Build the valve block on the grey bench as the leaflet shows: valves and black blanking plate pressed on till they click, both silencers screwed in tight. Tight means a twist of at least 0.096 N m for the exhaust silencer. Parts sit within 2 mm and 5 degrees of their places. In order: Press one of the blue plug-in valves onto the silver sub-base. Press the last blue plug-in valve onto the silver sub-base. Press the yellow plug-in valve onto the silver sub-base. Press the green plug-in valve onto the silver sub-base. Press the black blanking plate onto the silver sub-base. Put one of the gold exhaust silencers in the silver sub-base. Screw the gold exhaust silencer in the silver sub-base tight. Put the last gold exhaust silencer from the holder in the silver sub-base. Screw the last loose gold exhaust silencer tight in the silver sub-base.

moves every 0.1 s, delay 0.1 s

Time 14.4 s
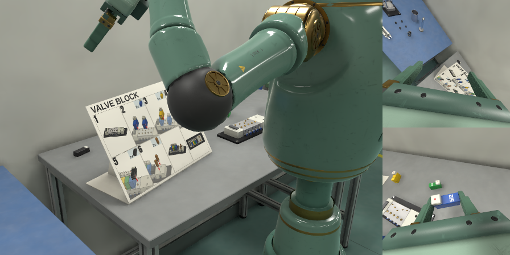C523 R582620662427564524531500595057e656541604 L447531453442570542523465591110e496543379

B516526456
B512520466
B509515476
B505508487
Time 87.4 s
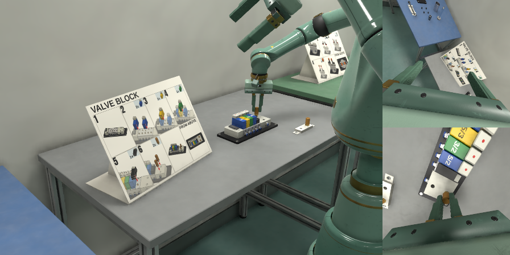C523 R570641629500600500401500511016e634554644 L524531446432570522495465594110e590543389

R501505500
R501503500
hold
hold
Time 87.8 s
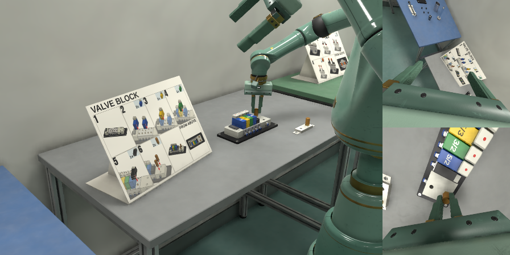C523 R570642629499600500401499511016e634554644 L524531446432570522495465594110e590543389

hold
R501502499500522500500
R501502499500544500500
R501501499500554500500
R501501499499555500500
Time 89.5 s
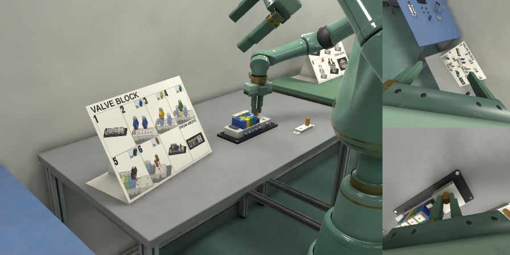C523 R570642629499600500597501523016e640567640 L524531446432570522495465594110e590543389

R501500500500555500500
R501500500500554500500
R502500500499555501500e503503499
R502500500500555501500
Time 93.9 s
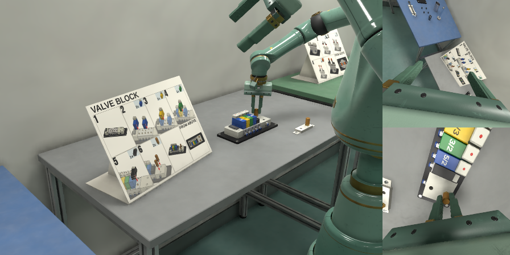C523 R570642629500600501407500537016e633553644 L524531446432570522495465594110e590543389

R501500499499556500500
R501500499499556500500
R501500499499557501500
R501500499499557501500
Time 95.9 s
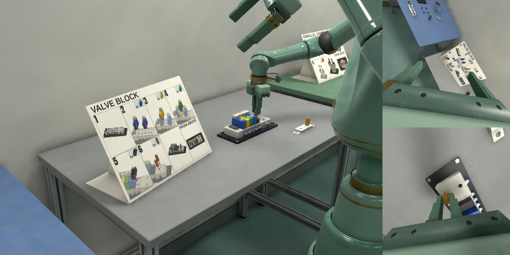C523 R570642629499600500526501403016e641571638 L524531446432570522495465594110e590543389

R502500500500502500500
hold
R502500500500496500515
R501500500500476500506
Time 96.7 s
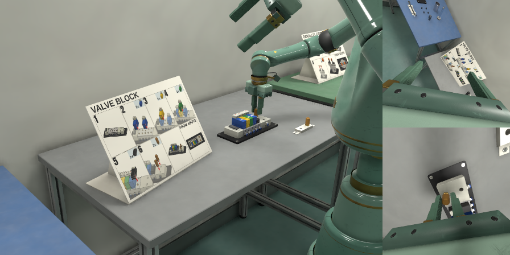C523 R571642629499600500581501441022e640567640 L524531446432570522495465594110e590543389

R500500500500443500500
R500499500500443500500
R500499500500443500500
R500499500500443500500
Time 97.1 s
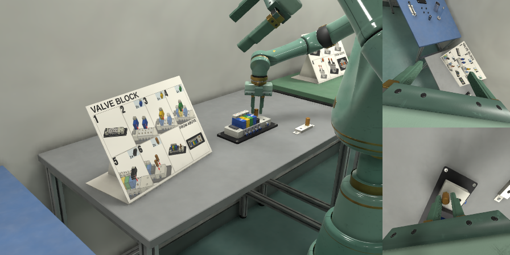C523 R571642629499600499600501510022e638563642 L524531446432570522495465594110e590543389

R500499500500443500500
R500500500500443501500
R500500500500443501500
R500499500500443500500
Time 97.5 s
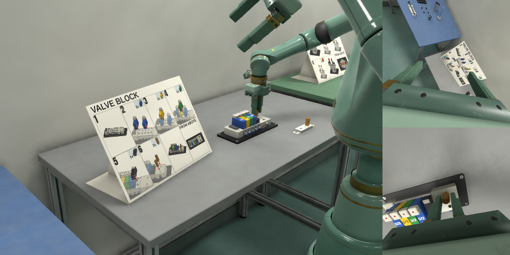C523 R571642629499600499560501580022e637559643 L524531446432570522495465594110e590543389

R500499500500443500500
R500500500500444500500
R501500500500444500500
R500499500500444500500
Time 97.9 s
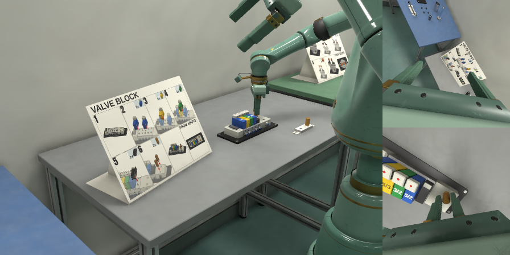C523 R571642629500600500471500596022e634556644 L524531446432570522495465594110e590543389

R500499500500444500500
R500500500500443500500
R500500500500443500500
R500499500500443500500
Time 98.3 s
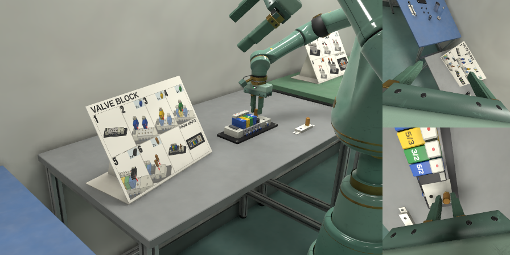C523 R570642629500600500411500545022e633553644 L524531446432570522495465594110e590543389

R500499500500442500500
R501500500500443500500
R500500500500443500500
R500500500501444500500
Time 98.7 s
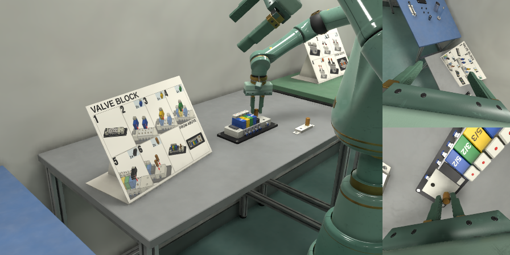C523 R571642629500600500404500473022e631550645 L524531446432570522495465594110e590543389

R500499500501444500500
R500499499500444500500
R500499499500451500478
R500500500500489500500
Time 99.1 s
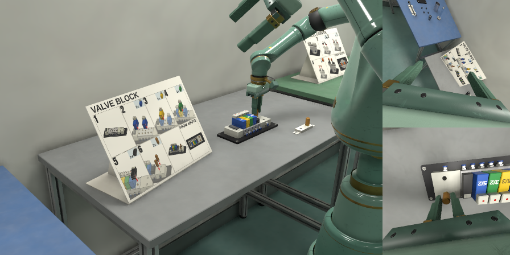C523 R570642629499600500453500412022e629547645 L524531446432570522495465594110e590543389

R501500500500531500500
R501500500499553500500
R501500500499557500500
R501500500499558500500
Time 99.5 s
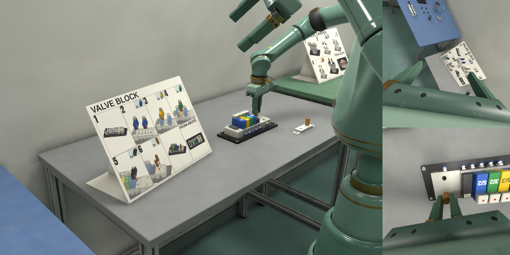C523 R570642629499600501421500438016e631549645 L524531446432570522495465594110e590543389

R501500500499557500500
R501500500499557500500
R501500500499557500500
R501500500499557500500
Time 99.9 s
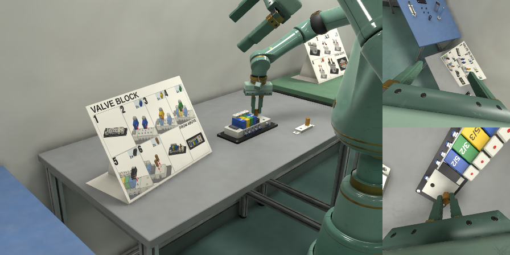C523 R570642629500600501401500516016e632552644 L524531446432570522495465594110e590543389

R501500500499557500500
R501500499499557500500
R501500499500557500500
R501500499500556500500
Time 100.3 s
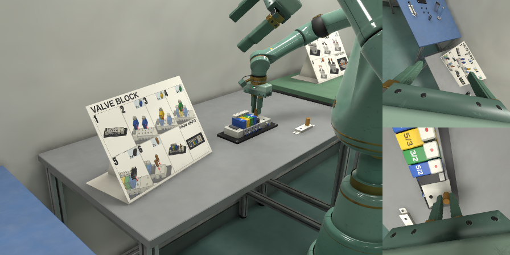C523 R570642629500600500454500589016e634555644 L524531446432570522495465594110e590543389

R501500500499556500500
R501500500499556500500
R501500499500557500500
R501500499500557500500
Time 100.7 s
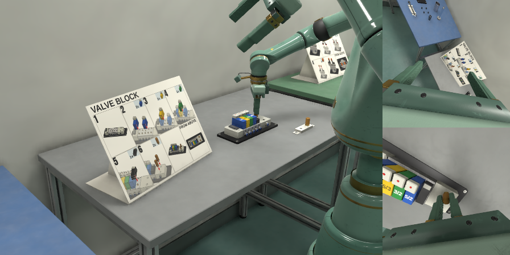C523 R570642629500600500535500594016e636559643 L524531446432570522495465594110e590543389

R501500499499556500500
R501500499500556500500
R501500499500556500500
R501500499499557501500
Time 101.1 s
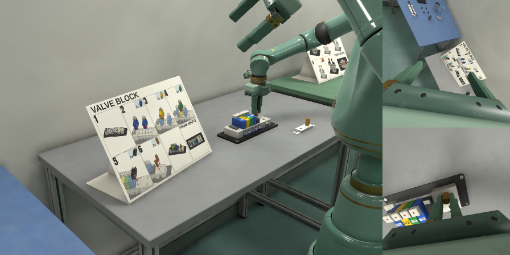C523 R570642629500600500592501538016e638562642 L524531446432570522495465594110e590543389

R501500499500557500500
R501500499500557500500e504506497
R501500499499556500500
R501500499499556500500
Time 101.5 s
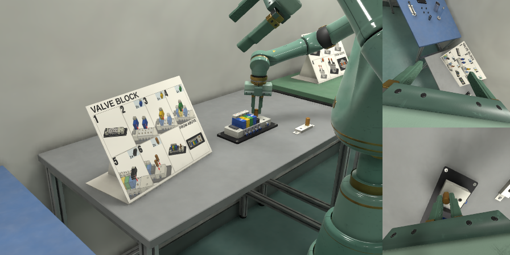C523 R570642629499600500594501467016e639566640 L524531446432570522495465594110e590543389

R501500499500557500500
R501500500500557500500
R502501500499552501500
R502501500500533500500
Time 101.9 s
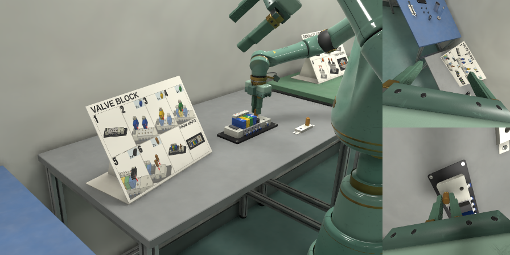C523 R570642629499600500532501405016e641570638 L524531446432570522495465594110e590543389

R501500500500513500500
hold
hold
R501500500500476500515
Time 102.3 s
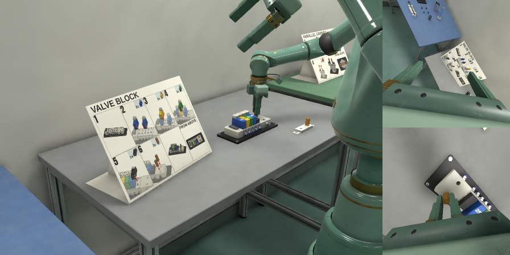C523 R570642629499600500520500402016e641571638 L524531446432570522495465594110e590543389

R501500500500453500506
R500500500500443500500
R500500499500444500500
R500499500500444500500
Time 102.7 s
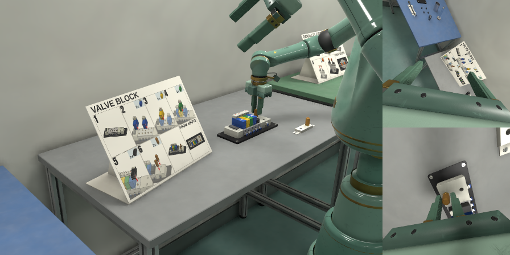C523 R571643629499600500575500433022e640567640 L524531446432570522495465594110e590543389

R500499500500443500500
R500499500500443501500
R500499500500444500500
R500499500500443500500
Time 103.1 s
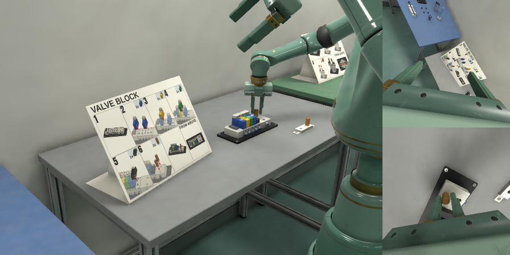C523 R571642629499600499600501509022e638563642 L524531446432570522495465594110e590543389

R500500500500443500500
R501500500500443500500
R501499500500443501500
R500499500500443501500
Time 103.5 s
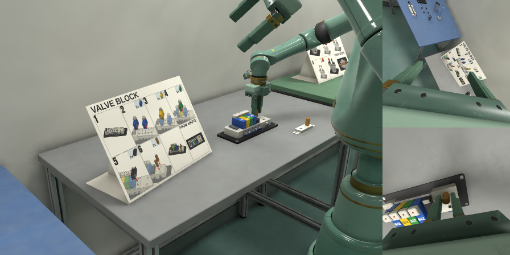C523 R571643629500600499560501580022e636559643 L524531446432570522495465594110e590543389

R500499500500444500500
R500500500501444500500
R500500500500443500500
R500499500500443500500
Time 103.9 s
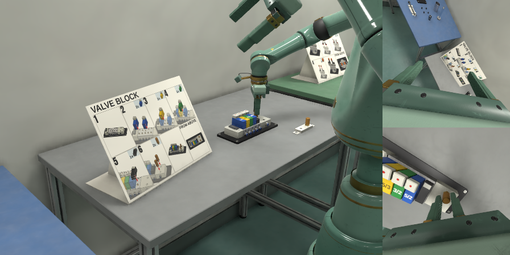C523 R571643629500600500482500598022e634556644 L524531446432570522495465594110e590543389

R500499500500444500500
R500500500500444500500
R500500500500444500500
R500499500500443500500
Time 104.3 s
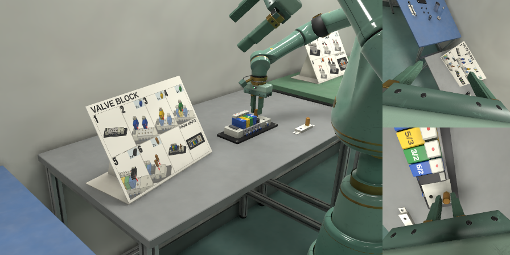C523 R570643629500600500415500553022e632553644 L524531446432570522495465594110e590543389

R501499500500444500500
R500500500500444500500
R500500500501443500500
R500500499501443500500
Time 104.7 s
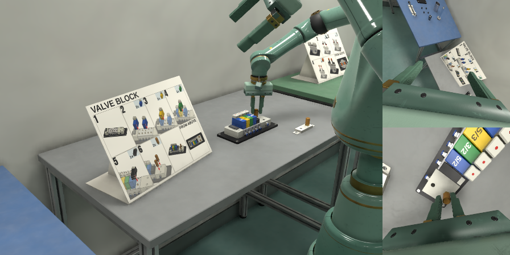C523 R570643629500600501407500464022e631550645 L524531446432570522495465594110e590543389

R500499499500443500500
R500499500500443500500
R501500500500452500478
R500500500500489500500
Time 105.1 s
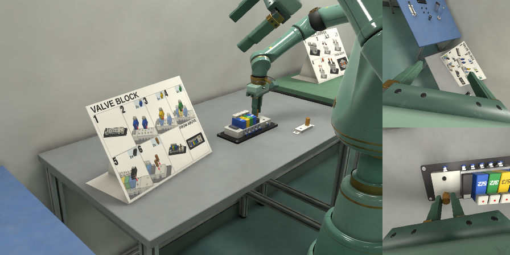C523 R571642629499600500460500408017e629547645 L524531446432570522495465594110e590543389

R500500500500530500500
R501500500500553500500
R501500500499558500500
R501500500499558500500
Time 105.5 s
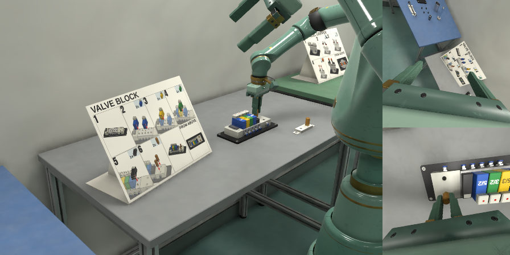C523 R570642629499600501415500447016e631549645 L524531446432570522495465594110e590543389

R501500500499556500500
R501500500499556500500
R501500500499557500500
R501500500499557500500
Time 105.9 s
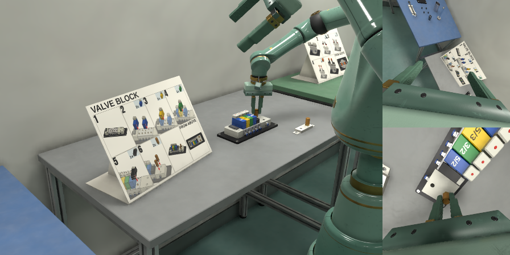C523 R570642629500600501401500516016e632552644 L524531446432570522495465594110e590543389

R501500500499557500500
R501500500499556500500
R501500500499558501500
R501500500499557501500
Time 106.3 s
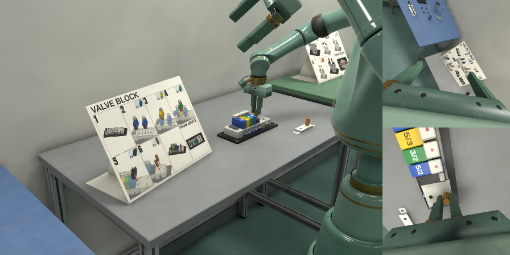C523 R570642629500600500445500584016e634555644 L524531446432570522495465594110e590543389

R501500500499556500500
R501500499500557500500
R501500499500557500500
R501500499499557500500
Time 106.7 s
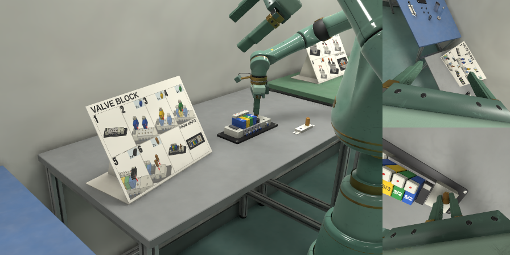C523 R570642629500600500525500597016e636559643 L524531446432570522495465594110e590543389

R502500499499556500500
R502500499499557500500
R501500499499557500500
R501500499499557500500e504506498
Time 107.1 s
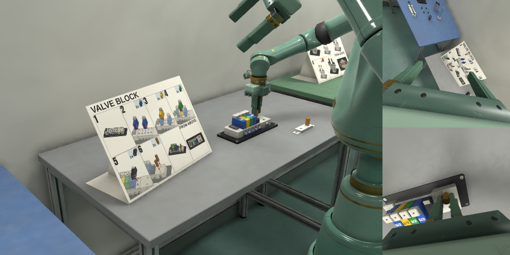C523 R570642629499600500588501547016e638562642 L524531446432570522495465594110e590543389

R501500499499557500500
R501500499499557500500
R501500499499556501500
R501500499500557501500
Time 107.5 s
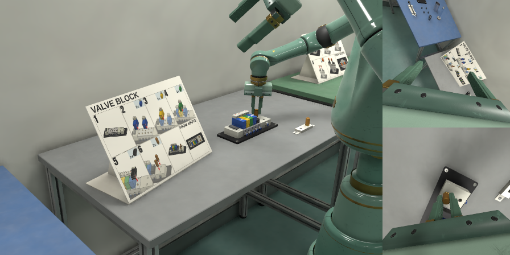C523 R570643629499600500595501467016e639566640 L524531446432570522495465594110e590543389

R501500499500557500500
R501500499499557500500
R501500499499553501500
R501500500500534500500
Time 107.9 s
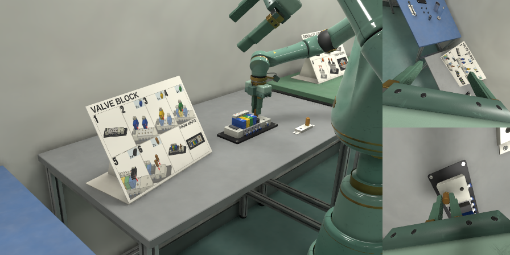C523 R570642629499600500531501405016e641570638 L524531446432570522495465594110e590543389

R501500500500513500500
hold
hold
R501500500500476500515
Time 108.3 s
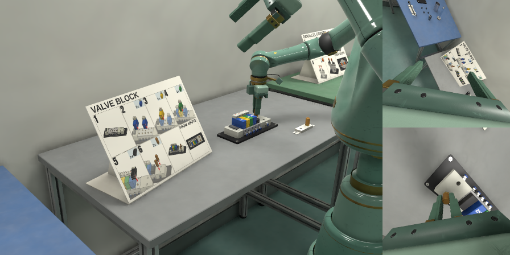C523 R570642629499600500520500402016e641571638 L524531446432570522495465594110e590543389

R501500499500453500506
R501500500500443500500
R500499500500443500500
R500499500500443500500
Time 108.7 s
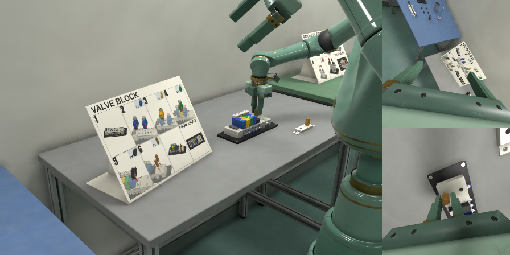C523 R571643629499600500574500433022e640567640 L524531446432570522495465594110e590543389

R500499500500443500500
R500499500500443501500
R500500500500444501500
R500500500500443500500
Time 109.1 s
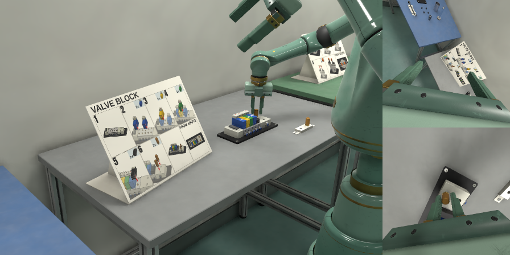C523 R571643629499600499600501510022e638563642 L524531446432570522495465594110e590543389

R500499500500443500500
R500499500500443500500
R500499500501443500500
R500500500501444500500
